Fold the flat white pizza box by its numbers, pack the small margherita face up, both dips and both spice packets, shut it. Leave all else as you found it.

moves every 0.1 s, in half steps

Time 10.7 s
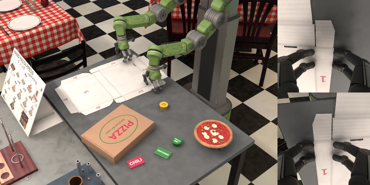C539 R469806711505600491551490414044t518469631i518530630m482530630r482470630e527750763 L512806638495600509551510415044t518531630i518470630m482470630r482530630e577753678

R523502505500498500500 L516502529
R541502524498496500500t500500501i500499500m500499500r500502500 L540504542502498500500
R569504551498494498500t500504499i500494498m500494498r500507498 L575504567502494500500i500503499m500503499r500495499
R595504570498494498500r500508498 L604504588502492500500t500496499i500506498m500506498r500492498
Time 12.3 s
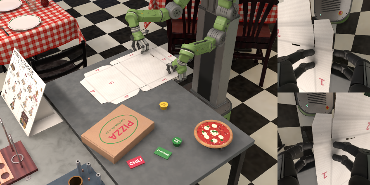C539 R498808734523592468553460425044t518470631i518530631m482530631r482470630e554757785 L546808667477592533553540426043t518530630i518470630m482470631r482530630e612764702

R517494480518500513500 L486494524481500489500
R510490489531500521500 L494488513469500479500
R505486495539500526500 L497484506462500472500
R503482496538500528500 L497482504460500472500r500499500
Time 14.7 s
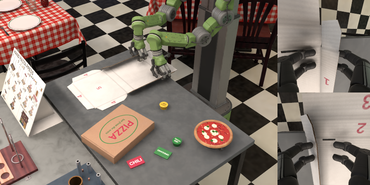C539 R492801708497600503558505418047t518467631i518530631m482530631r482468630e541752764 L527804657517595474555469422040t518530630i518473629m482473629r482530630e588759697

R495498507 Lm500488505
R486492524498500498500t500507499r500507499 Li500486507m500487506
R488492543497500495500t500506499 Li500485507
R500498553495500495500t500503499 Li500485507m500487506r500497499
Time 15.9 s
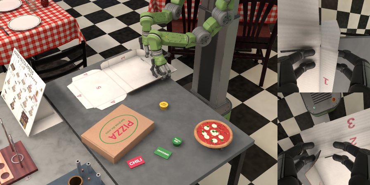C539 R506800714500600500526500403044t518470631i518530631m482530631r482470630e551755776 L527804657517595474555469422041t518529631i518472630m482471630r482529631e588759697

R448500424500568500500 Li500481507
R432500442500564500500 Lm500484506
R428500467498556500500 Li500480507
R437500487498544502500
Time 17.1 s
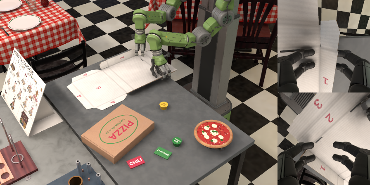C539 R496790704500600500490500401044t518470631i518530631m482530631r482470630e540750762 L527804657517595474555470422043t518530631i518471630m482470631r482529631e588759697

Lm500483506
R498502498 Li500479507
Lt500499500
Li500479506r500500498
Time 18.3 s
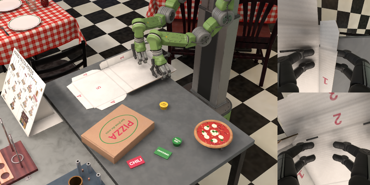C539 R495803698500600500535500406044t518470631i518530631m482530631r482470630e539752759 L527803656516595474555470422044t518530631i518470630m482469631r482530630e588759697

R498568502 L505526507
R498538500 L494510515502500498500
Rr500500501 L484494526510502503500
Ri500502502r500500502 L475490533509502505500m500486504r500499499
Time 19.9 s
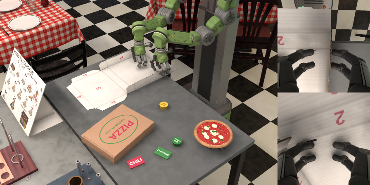C539 R494806698499600499535500406042t518471631i518529630m482530631r482471630e539754760 L527799666500600500557500418039t518525634i518469631m482469631r482526630e592757696

L569504528t500500498
Rt500501502i500506503 L571506541500500500500t500502499
Rr500498503 L558506545500494500500t500503499
L507504551500472498500t500504499
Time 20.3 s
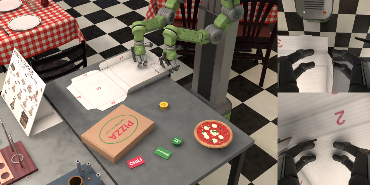C539 R494806698499600499535499406042t518471631i518530631m482530631r482472631e539754759 L540800674499600499560500420041t518527632i518469631m482470631r482530630e607759703

Rt500500502m500503502 L452502552502448498500t500504499e474490500
Rr500497502e505504507 L416502532502434498500e435488489
L404502506502432498500
Rt500499502r500496502 L408502477502432500500r500499500
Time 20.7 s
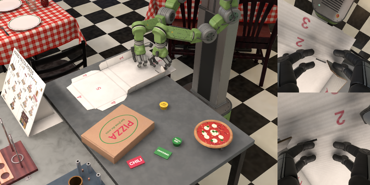C539 R494806698499600499535499406042t518471631i518530630m482530631r482471630e539754760 L523800680501600500589499455044t518530631i518469631m482470631r482531631e597756701

L424502455500436502500
L448500442500446502500
Rt500498502r500495502 L463502446500454500500i500495500
Rr500495503 L483504467498474498500
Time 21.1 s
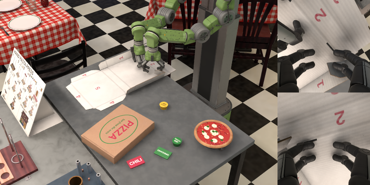C539 R493806697500600499534499406043t518471630i518530630m482530630r482471630e539754759 L514800669500600501600500490043t518530631i518471631m482470631r482530631e585751695

R509530507 L495496491498494500500r500499500
L506480513500510500500
R509524509 L512464526500520500500
R509500509i500507504 L512452528500522500500
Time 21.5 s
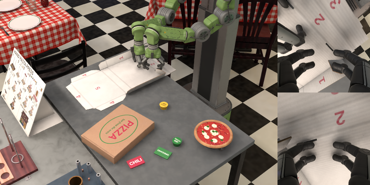C539 R494806698500600499534499406043t518471631i518530630m482530631r482471630e539754759 L515795672500600500598500482044t518530631i518470631m482470631r482530631e585750696

R503480505502492498500t500498502r500495503 L515450524498528502500
R485476490500466500500 L522468527495556505500
R467482477500440502500t500500499i500499499m500499499r500501499 L531492535491586509500
R460492472500428500500t500501498i500495497m500497498r500503498 L537506538487600508500
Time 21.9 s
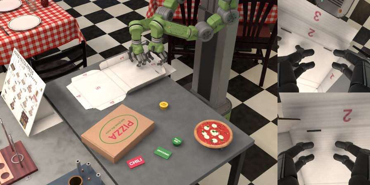C539 R490803696500600500554500416050t518469632i518536634m482533633r482467633e536751757 L518790677496600497585502448044t518530631i518470631m482470631r482530631e592751700

R458494472500426500500 L535508537483602508500
R456494471500424502500i500496498 L533510535481602507500
R456496471498424502500r500501499 L533510535477602505500
R458496472498426500500 L535510537475602502500
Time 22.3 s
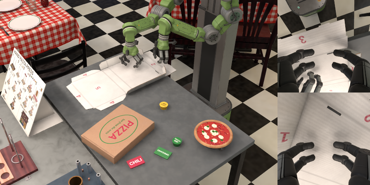C539 R480802688500600500593500462044t518470630i518530631m482530631r482469631e529745749 L526792685484598489520492402044t518530631i518470631m482470631r482530631e604760704

R460496472500426500500 L535508537472602500500
R462496472500432502500 L533510537470600500500
R467500477498442502500 L533512535468598497500
R481514489498466502500 L535518535464598497500
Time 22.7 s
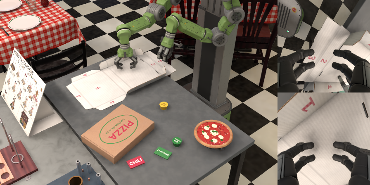C539 R472802683501600500600499507044t518470630i518530631m482530631r482470630e522738742 L532794692474595482452471417044t518530631i518470631m482470631r482530631e617765707

R494528499 L532524533464590497500
R502540502 L523540524472560500500
R502540500 L512544514481530505500
R504534503e500508500 L505532505491512505500e523518495
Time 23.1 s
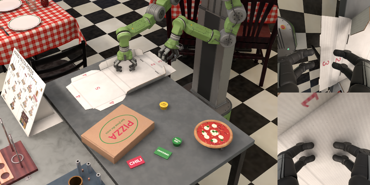C539 R472806682499600499600501509044t518470630i518530629m482530629r482469629e521739742 L536801697466591476426458448044t518530631i518470631m482470631r482530631e630767706

Rt500500501e502502500
hold
Ri500501503m500501503r500501502
Rt500500502
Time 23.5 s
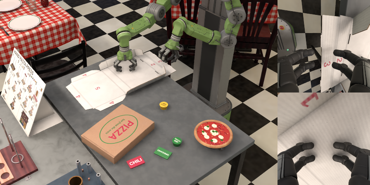C539 R472806682499600499600501509044t518470629i518530628m482530629r482470629e521738741 L536802697465590476426457448044t518530631i518470631m482470631r482530631e631769706

Ri500500504r500501503
L496500497
Rm500500504 L494502497
Rt500500502i500500504 L494502497
Ri500501505
Rt500500502m500501504
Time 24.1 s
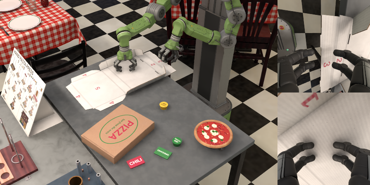C539 R472806682499600499600501509044t518470630i518530629m482530630r482470630e521738741 L536802697465591476426458448044t518530631i518470631m482470631r482530631e630769706

Rr500501502
L493516493
L488538482498502502500
L472538472
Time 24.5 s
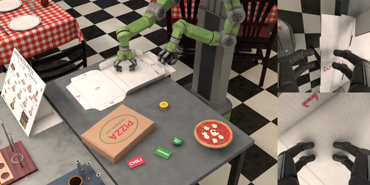C539 R472806682499600499600501509043t518470631i518530630m482530631r482470631e521738741 L535807694465590475426457449044t518530631i518470631m482470631r482530631e631769706

L453520463
L456492469
Rm500502503 L476468484502500498500
Ri500502504 L485446492
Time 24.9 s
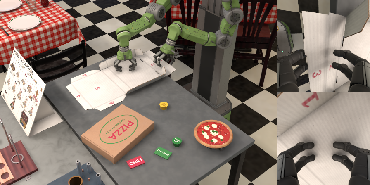C539 R472806682499600499600501509043t518470631i518530630m482530631r482470631e521737741 L528804690465590476425457449045t518530631i518469631m482469631r482530631e624770707

Rt500499501 L480428487i500501500
L467426477m500501499
Rt500499500r500501501e506510503 L452434469m500502499e424496495
L441452463i500503499m500503499
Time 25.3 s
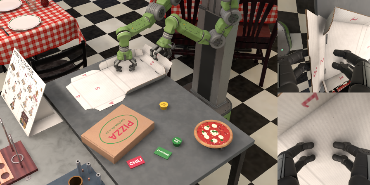C539 R472806682499600499600501508043t518470631i518529630m482529631r482470631e521737741 L521790685465590476425457449046t518530631i518468631m482468631r482530631e613769706

Rm500503502 L434466456i500504499m500504499
Ri500503504 L430482453
L430496455i500503500
L432514456
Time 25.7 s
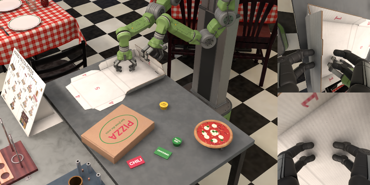C539 R472806682499600499600501508043t518470631i518529630m482529630r482470631e521737741 L508786676465591476425458449044t518530631i518470630m482470630r482530631e597766703

Ri500504504 L432530454m500502500
Rr500501500 L447530464
Rm500505503 L470520482i500502501m500503501
Ri500508505m500506503 L502506502500496502500
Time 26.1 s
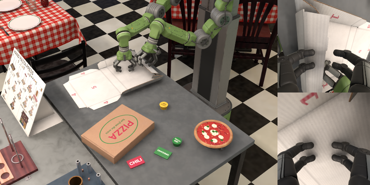C539 R471806682499600499600501508041t518469630i518526630m482528630r482470630e521737741 L500790670465591477425458449042t518530631i518472629m482471629r482530631e589765700

Rt500501500m500507503 L528496518502492502500i500500502
Ri500509505 L543490526504488503500m500501503
Rt500501501i500510506m500508504 L548486529504488503500i500498501m500498503
Ri500511506r500500502 L558490535505482505500m500497503
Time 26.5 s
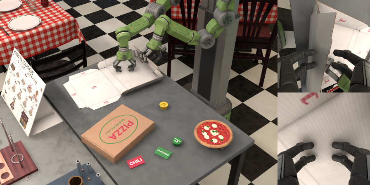C539 R471806682499600499600501508041t518470630i518527629m482528630r482471630e520737741 L509787675465591476430458442043t518530631i518471631m482472631r482530631e596766703

Rm500508504 L573502541511470508500
R511514508i500512506m500508504 L577512541513464510500
R508488501m500508504r500499502 L571520539515462508500m500499500
R503476496i500512505 L549516527511472506500m500500499
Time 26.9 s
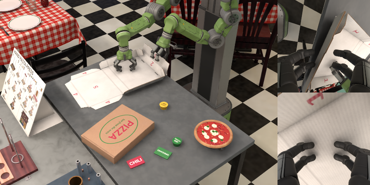C539 R472804682501600500600499508049t518471631i518536634m482535633r482471632e521736741 L523789684465591476449460423043t518530631i518471631m482470632r482530631e611768706

R499480496500502502500i500507502m500501501r500499500 L525508512
Ri500495497m500496498r500499499 Lm500500499
Ri500492496m500494498 Li500499499
Rt500499499i500492496m500495497r500500499 L502500502500500500500
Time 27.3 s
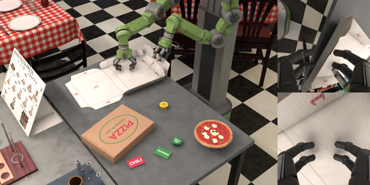C539 R471803681500600500600500508047t518471631i518533632m482532632r482470631e521736741 L524790684465591476452461422044t518530631i518470631m482470631r482530631e615768707

R502500502 L502500502
R501496504t500495503i500504504m500505504r500494505 L504500501t500502500i500497501m500497500r500503501
R501478508500506500500t500492510i500509512m500510512r500490512 L507498491t500506506i500492509m500492508r500509509
R498458512500510500500t500486516i500513515m500514515r500486515 L513496480502500500500t500510513i500487516m500486516r500514516
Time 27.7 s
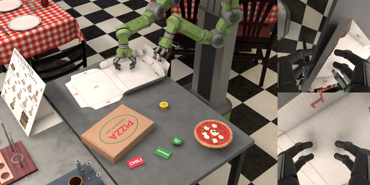C539 R471800682500600500600500505058t518464637i518538639m482538639r482462639e521735741 L525790683465591476452461422053t518534634i518465635m482465635r482535636e615768707

R495438518500516500500t500484512i500516511m500517511r500483511 L521494469t500516514i500488513m500487513r500513513
R496428526500518500500t500483506i500518505m500518505r500482505 L524492461502498502500t500518509i500486507m500486507r500515507
R496436542500516498500t500480501i500519501m500519501r500481501 L526492457t500518504i500482503m500483503r500517503
R493452560500512498500t500485500m500513500 L526492457t500517501i500482501m500482501r500518501
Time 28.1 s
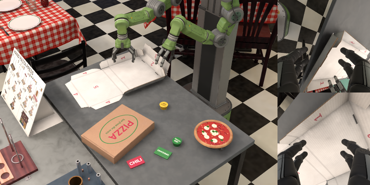C539 R470787689500600499600500494102t519441647i518559647m482559647r482441647e522732745 L530788674464591477453462421094t518555647i518445647m482446647r482555647e618768707

R493472574 L524492459502498500500
R494490582502504500500 L524490459
R494500584t500499500r500499500 L526490459502498500500t500502500
R496500584 L526492459504498499500i500499500
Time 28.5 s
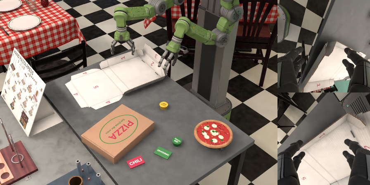C539 R468784705499600499600501491112t519436647i518564646m482563646r482436646e525734755 L535786666464591479454463419111t518564647i518437646m482437647r482564647e618767708

R500500585 L528494460509496495500
R508500582500500498500 L528494464515496492500
R526500574498500498500 L526496471518494488500
R545500567496500497500e524506528 L523496479518494486500e467490475
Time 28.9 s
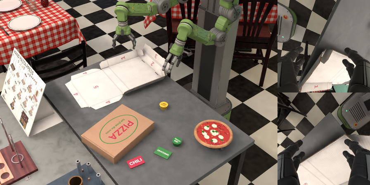C539 R471784721500600498600500491112t519435647i518564646m482563646r482436646e530737766 L541786659471595489455476414112t518564647i518436646m482437646r482564647e615765705

R560500557494500497500t500501500e557520551 L520498485518494484500
R570500549492500497500 L520498485518496484500
R574500545491500495500 L520498489518496486500
R574502545493500495500e562522545 L518504490518494486500e491486491
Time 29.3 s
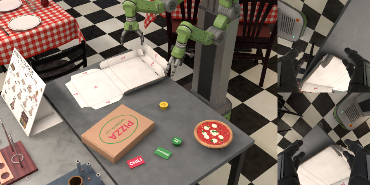C539 R485784731503600492600497491112t519436647i518564646m482563646r482436646e543741776 L545786657481598501456492411112t518564647i518436646m482437646r482564647e610760701

R572500545493502495500 L515508492518494484500
R571504543493502495500 L513514492518494484500
R566518532493500495500e563506539 L508526499514496488500
R558534517495500495500 L501538504507498493500
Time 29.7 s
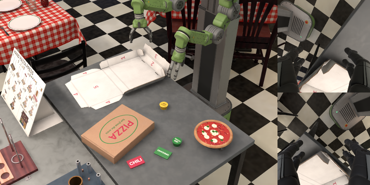C539 R499786738505599486599494491112t519436647i518564646m482563646r482436646e557744786 L547790656490599512459507409112t518564647i518436646m482437646r482564647e607755697

R534552491 L487542506
R509558469 L477534503
R489544462 L474522500
R485522463 L473510504500498500500
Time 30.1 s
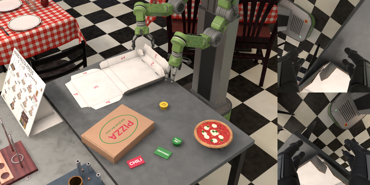C539 R500796732506599486599493490112t519436647i518564646m482563646r482436646e558749786 L543796656491599512459508409112t518564647i518436646m482437646r482564647e604759696

R502502458497506504500 L472498524498494502500
R524494449499512504500 L471492546495488503500
R532490446498518498500 L470490556502482500500
R526490447495526489500 L468490552510474497500
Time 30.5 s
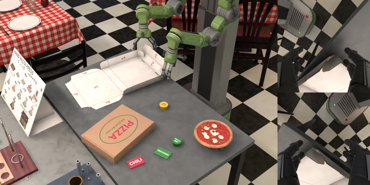C539 R504795722505599485598492480112t519436647i518564646m482563646r482433646e555751784 L536795665489599511469508405112t518564647i518436646m482437646r482567646e603760698

R515490454491536478500 L466490538523464497500
R506488460486546472500r500504501 L468488524533454499500r500496501
R498486469480550471500r500506502 L474486514536450501500r500494502
R496488475479552475500r500509503 L477488509534448505500r500492502
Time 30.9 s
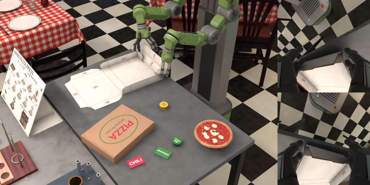C539 R504792714515595472583473451111t519436647i518564646m482563646r482429644e552753780 L530792669483595527501528404112t518564647i518436646m482437646r482571645e601755696

R493490479481554477500r500511503 L477490507529446506500r500490503
R491492480483554479500r500513504 L477492505526446504500r500488503
R489494480490554482500r500514504 L475494502518446499500m500499500r500487504
R491500480497550490500r500515504 L476498501511448495500r500486504
